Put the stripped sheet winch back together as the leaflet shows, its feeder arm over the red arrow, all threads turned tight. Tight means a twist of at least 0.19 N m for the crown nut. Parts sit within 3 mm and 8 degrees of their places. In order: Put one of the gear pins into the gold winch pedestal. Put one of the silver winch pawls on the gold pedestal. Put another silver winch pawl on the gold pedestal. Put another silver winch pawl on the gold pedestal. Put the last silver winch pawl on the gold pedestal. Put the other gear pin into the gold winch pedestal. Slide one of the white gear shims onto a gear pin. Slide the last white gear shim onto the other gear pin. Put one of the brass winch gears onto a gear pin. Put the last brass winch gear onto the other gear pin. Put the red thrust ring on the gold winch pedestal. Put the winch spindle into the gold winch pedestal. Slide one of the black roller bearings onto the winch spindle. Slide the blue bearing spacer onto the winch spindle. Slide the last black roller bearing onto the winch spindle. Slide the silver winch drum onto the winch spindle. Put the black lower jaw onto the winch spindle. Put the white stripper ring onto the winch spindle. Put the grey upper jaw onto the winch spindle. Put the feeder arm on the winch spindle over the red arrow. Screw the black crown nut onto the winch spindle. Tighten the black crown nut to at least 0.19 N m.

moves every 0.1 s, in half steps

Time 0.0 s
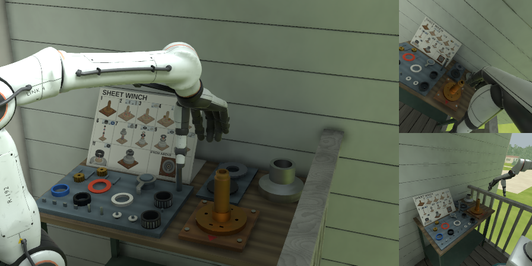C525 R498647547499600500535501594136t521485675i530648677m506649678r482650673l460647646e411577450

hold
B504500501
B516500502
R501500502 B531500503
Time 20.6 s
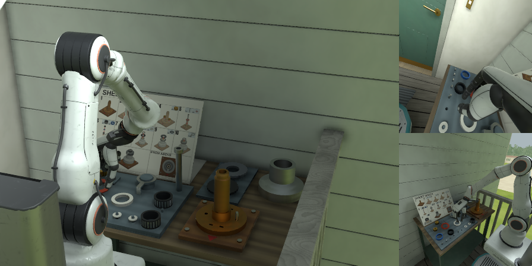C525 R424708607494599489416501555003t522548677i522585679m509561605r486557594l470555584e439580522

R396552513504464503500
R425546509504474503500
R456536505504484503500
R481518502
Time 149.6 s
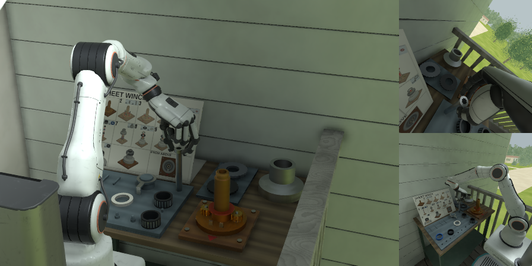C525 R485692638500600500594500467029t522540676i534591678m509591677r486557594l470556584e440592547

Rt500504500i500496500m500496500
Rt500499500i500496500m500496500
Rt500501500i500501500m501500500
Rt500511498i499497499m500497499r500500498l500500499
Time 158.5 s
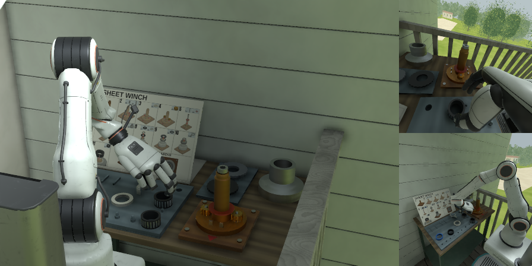C525 R469714612527593524572497430073t521519677i533614678m509614678r486557593l470556584e431586539

R468550506508500503500
R486524502
R497506499502500504500
R501500497
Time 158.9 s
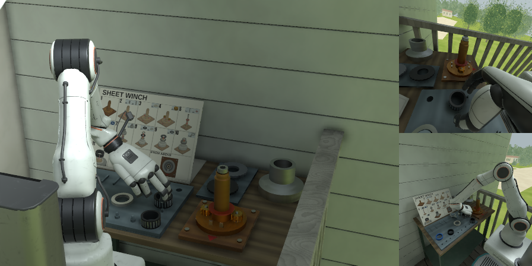C525 R466718613527593527571500430074t521519677i533614678m509614678r486557593l470556584e429589542

hold
hold
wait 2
R504498498
hold
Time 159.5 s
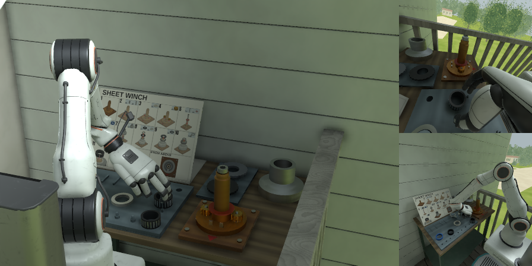C525 R466718613526593527571500430074t521519677i533614678m509614678r486557593l470556584e430589542

hold
hold
R515510500
R530520504
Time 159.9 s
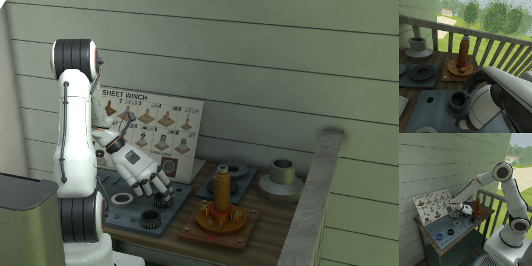C525 R469720614526593527571500430074t521519677i533614678m509614678r486557593l470556584e430589543

R534530506
R525528506t500504500i500497500m500497500
R512520503t500506500i500495500m500495500
R504506500i500495500m500495500
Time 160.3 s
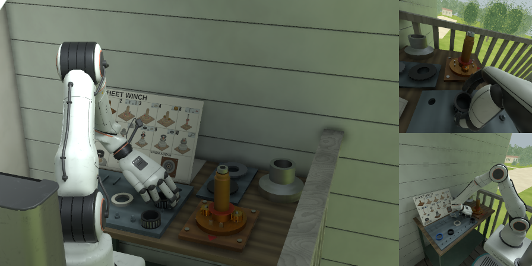C525 R473725615526593527571500430066t521523677i533610678m509610678r486557593l470556584e432592547

R502500499499498498500t500504500i500495500m500495500
Rt500504500i500495500m500495500
Ri500495500m500495500
Rt500499500i500495500m500495500
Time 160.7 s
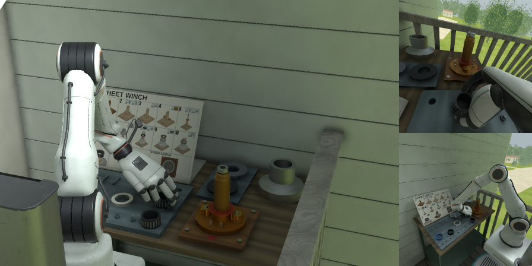C525 R473725615526593526572499431057t521526677i533604678m509605678r486557593l470556584e432592548

Ri500495500m500501500
Ri500495500m500501500
Rt500505500i500499500m500498500
Rt501513498i500497499m500493498r500501497l500500498
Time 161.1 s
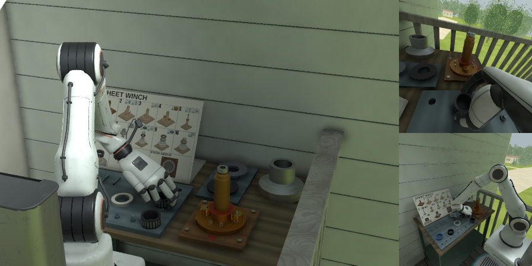C525 R473725615526593526572499431057t521525677i534602678m509604678r486557593l470556584e432592548

Rt501519497i499494499m500491498r500500496l501500496
Rt501520496i499491498m500491497r500500496l501501496
R501494497i499490498m500489498r500500496l501501496
R501478497t501519497i499489498r500500496l501501497
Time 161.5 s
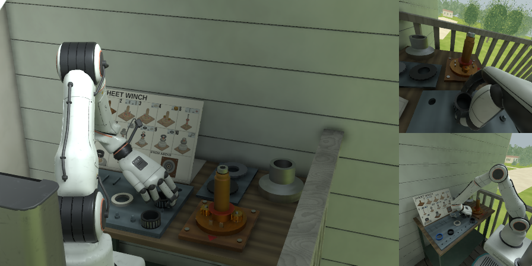C525 R473725615526593526572499431054t521527676i534601678m509603678r486557588l470557579e432592548

R503458496500502500500i499490498r500501496l500501497
R514444491500506500500r500501496l500501497
R526436486500510500500
R547420474500518500500r499501496l500501497
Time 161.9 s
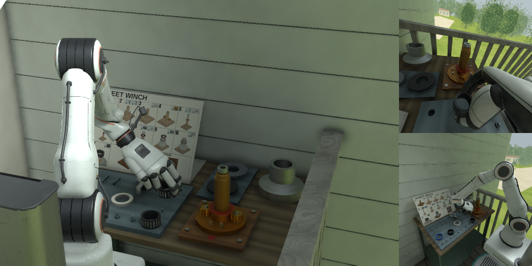C525 R476714614527593525569499428054t521527677i534601678m509603678r486558584l470558576e433588541

R561406465500524500500
R572398460502526499500
R575398458501524497500t502520497m499490497r500502498l500501498
R577402457499524498500
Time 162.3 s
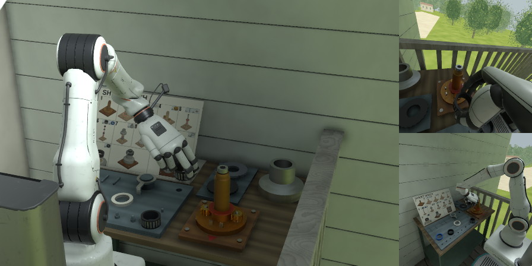C525 R492691605531593520554500416053t521527677i534601678m509603678r486559580l469560573e437582529

R578406455499524498500
R583418455499522498500
R589434454498520496500
R588464457498518496500
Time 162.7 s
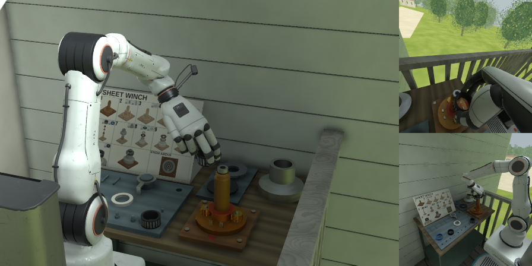C525 R511675595533593515541501409053t522527677i534601678m508603678r486560579l469560572e441580522

R578492464498514496500
R547518478499510498500
R522532490
R505544497
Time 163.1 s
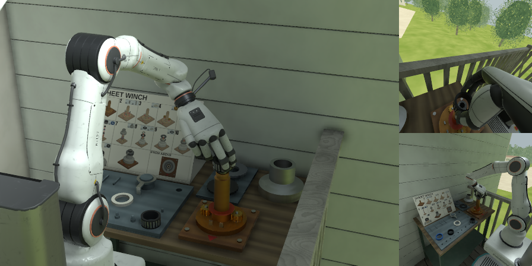C525 R520679591534593513535500406053t522527677i534601678m508603678r486560579l469560572e445581524

R501546497
R499528498
hold
hold
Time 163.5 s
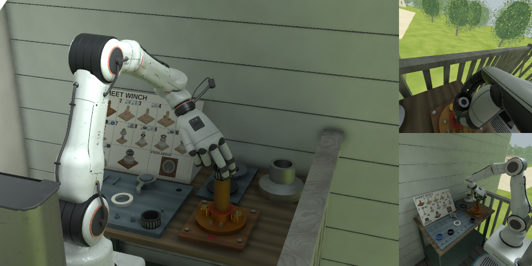C525 R520685591535593513535500406053t522527677i534601678m508603678r486560579l469560572e446582526

R499498498
hold
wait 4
R499498498498500505500
R503500501492500515500
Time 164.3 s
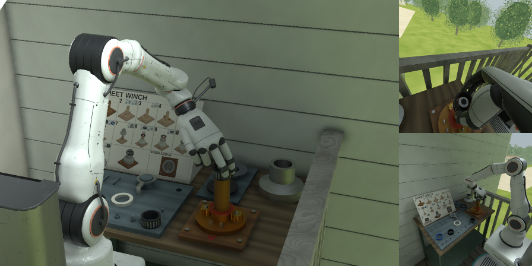C525 R519685591532594512535499406053t522527677i534601678m508603678r486560579l469560572e446582526

R504502503491500518500
R503508501
R501510497
R499510498
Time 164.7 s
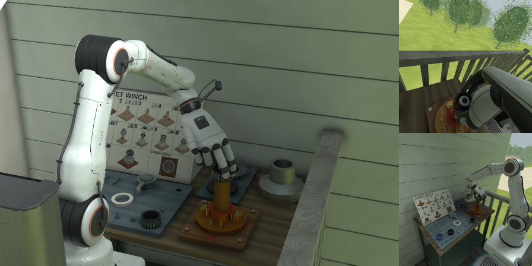C525 R520687592526596508535498406053t522527677i534601678m508602678r486560579l469560572e448584530

R499510498
R499510498
R499510498
R499508498
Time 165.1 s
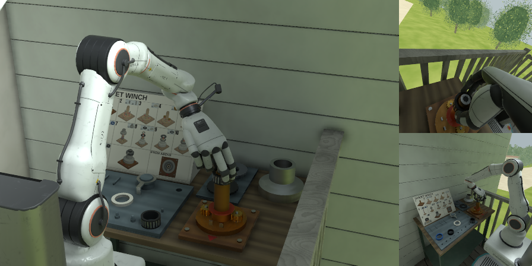C525 R520689592526596508535498406053t522527677i534601678m508602678r486560579l469560572e449584531

R498508496
R499508498
R501510497
R501510497
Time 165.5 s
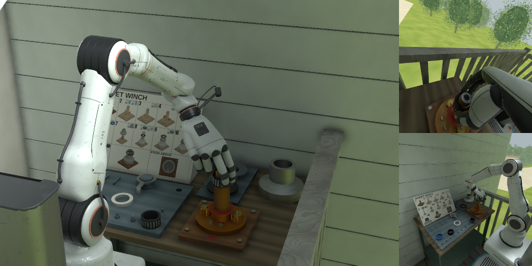C525 R520691592526596508535498406053t522527677i534601678m508602678r486560579l469560572e449585531

R499510498
R499510498
R499510498
R499508498
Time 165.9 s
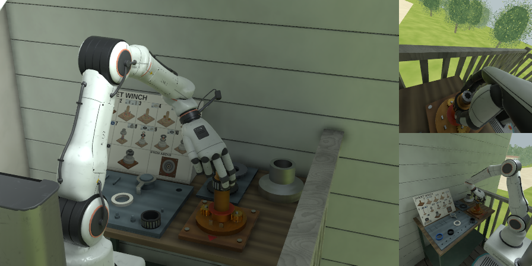C525 R520694592526596508535498406053t522527677i534601678m508602678r486560579l469560572e449585532

R499508498
R499510498
R499510498
R499508498
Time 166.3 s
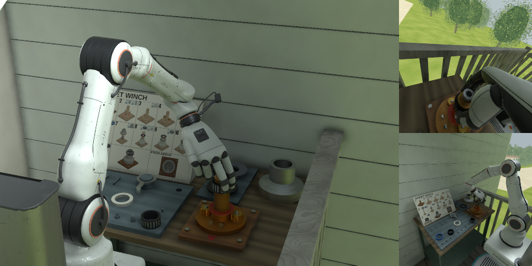C525 R520697592526596508535498406053t522527677i534601678m508602678r486560579l469560572e450586533

R499508498
R499510498t500520496i498490498m501490497r499501500
R501510497
R501510497
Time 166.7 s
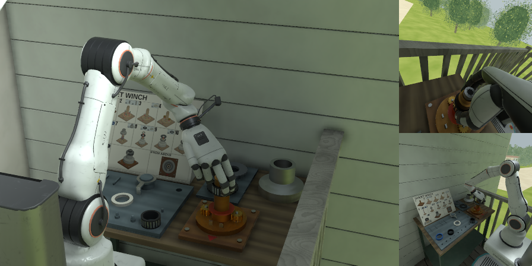C525 R520699592526596508535498407053t521527677i534601678m509603678r485561579l469560572e450586534

R499510498
R499508498
R499508498
R499508498
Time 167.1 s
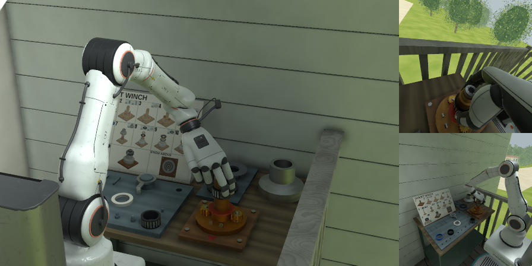C525 R520702592526596508535498406053t521527677i534601678m509603678r485561579l469560572e451587535

R499510498
R499510498
R499510498
R499508498
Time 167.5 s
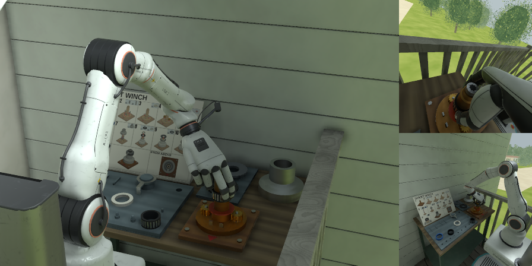C525 R520704592526596508535498406053t521527677i534601678m509603678r485561579l469560572e451587537

R501508497
R501510497
R499510498
R499508498t502520496
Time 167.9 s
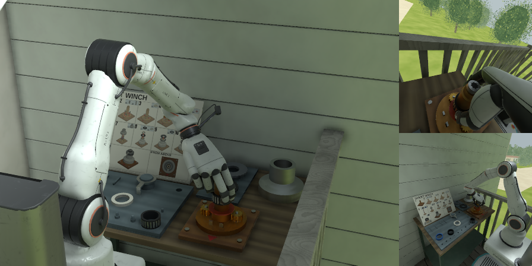C525 R520707592526596508535498406053t521527677i534601678m509603678r485561579l469560572e452588538

R498508496
R498510496
R499510498
R499510498
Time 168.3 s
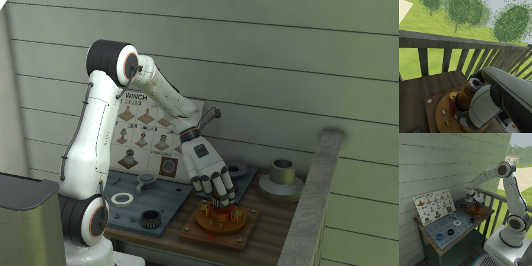C525 R520709592526596508535498406053t521527677i534601678m509602678r485561579l469560572e452589539

R499510498
R499510498
R499508498
R499508498
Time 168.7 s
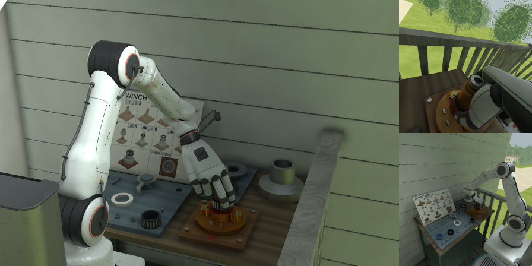C525 R520711592526596508535498406053t521527677i534601678m509602678r485561579l469560572e453590540

R499508498
R501508497
hold
hold
hold
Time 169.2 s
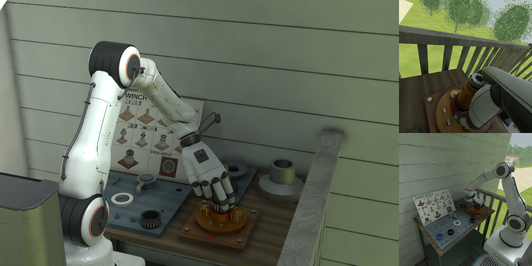C525 R520713591526596508535498407053t521527677i534601678m509602678r485561579l469560572e453590541

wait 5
R499500498t502513498i499494499m500494498
Rt500503500i500499500m500498500
Rt500499500i500501500m500501500
Rt500499500i500501500m500501500
Rt500499500i500502500m500502500
Rt500498500i500502500m500503500
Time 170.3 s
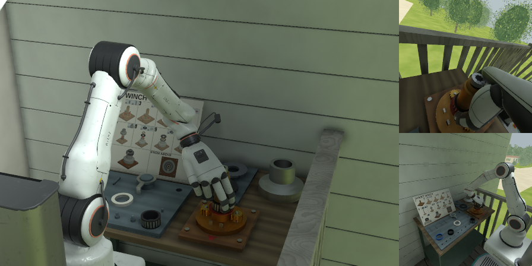C525 R520713591526596508535498406059t522524677i534603678m509605678r485561579l469560572e453590541

R499500498t500494500i500508500m500508500r500499502l500499502
Rt500492500i500510500m500509500r501496505l501496504
Rt500496500r500498508l501497508
Rr500499505l501499504
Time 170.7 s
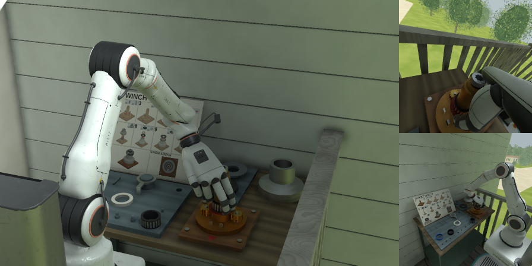C525 R520714591526596508535498406074t521517677i534613678m509614678r486557585l469556577e453590541

Rt500501500r500500503l501500502
R499484498i500501500r500500503l501500502
R499466498r500500503
R488458497501508502500r500500503l500500502
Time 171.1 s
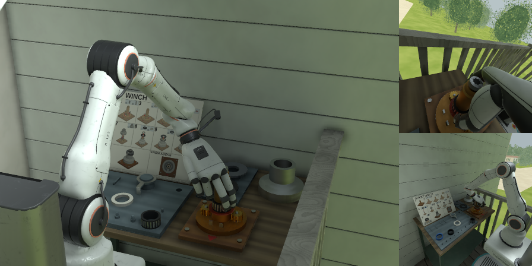C525 R519709591526596508535499406074t521518677i534614678m509614678r486558590l470556581e452589539

R470462492499518503500r500500503l500500502
R444474498496524506500r500500503l500500502
R416480508495528509500r500500503l501500502
R390490520492526511500l501500502
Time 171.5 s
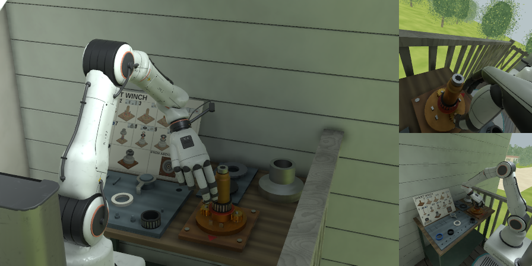C525 R508704591523597503520498402074t521518677i534614678m509614678r486558593l469556583e450588539

R380498531490518511500t500501500l501499501
R380504540490510511500l500499501
R375506545490504511500
R373510546492502511500
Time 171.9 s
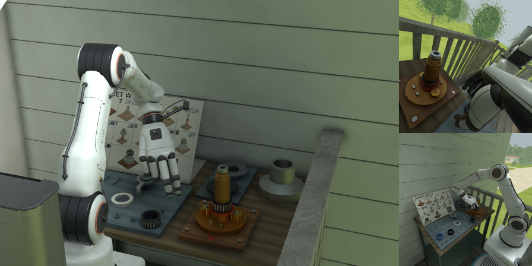C525 R478704600516598492511490401074t522519677i534614678m509614678r486557594l470555585e444593548

R380510545493500510500
R380508545495498509500
R375508545495496509500
R379510543497494508500
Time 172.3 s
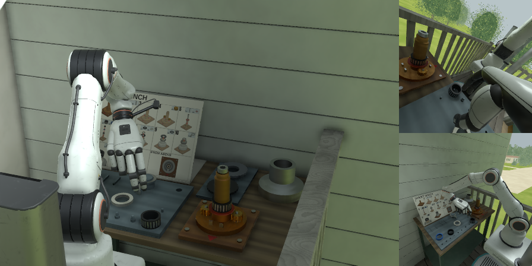C525 R451706610512598488513486402074t522519677i534614678m509614678r486557594l470555585e435599557

R379510543500494509500i500499500m500499500
R377510544500494509500
R377508544502492508500
R377510544503490507500
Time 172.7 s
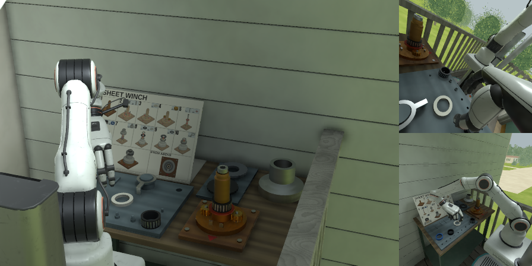C525 R428708618509599487518485403073t522519677i534613678m509613678r486557594l470555585e424607564

R380510540506490508500
R375512540509488509500
R375514540511488508500
R383518539511488508500
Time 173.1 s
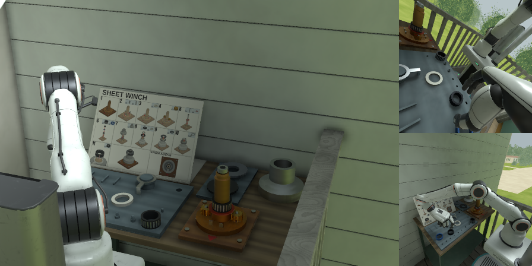C525 R398711628505600492527491404073t522519677i534613678m509613678r486557594l470555585e413617569

R389524536513486509500
R415530526513488509500
R442532518510492507500
R471524509505496506500
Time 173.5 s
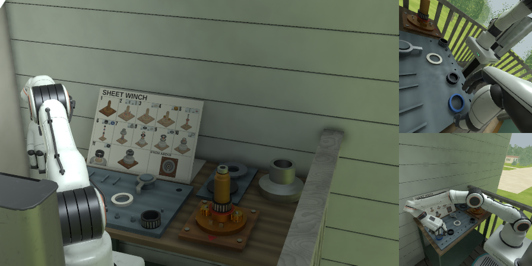C525 R382717634503600498534497406073t522519677i534613678m509613678r486557594l470555585e403627572

R490510502
hold
hold
R511514495503498501500
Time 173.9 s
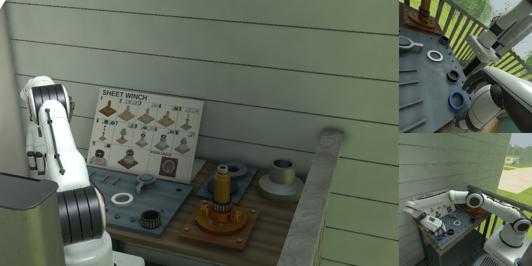C525 R381719634500600499535499406073t522519677i534613678m509613678r486557594l470555585e403628572

R519530489504498503500
R519538489
R512532492t500503500i500497500m500497500
R506520495t500505500i500495500m500494500
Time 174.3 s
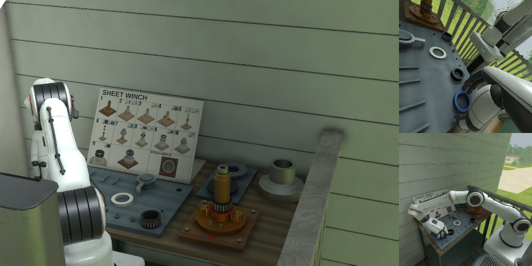C525 R384727633499600500536500407070t522521677i534612678m509612678r486557594l470555585e404626572

R505506496i500495500
Rt500504500i500495500m500494500
Rt500504500i500495500m500494500
R500500500t500504500i500495500m500494500
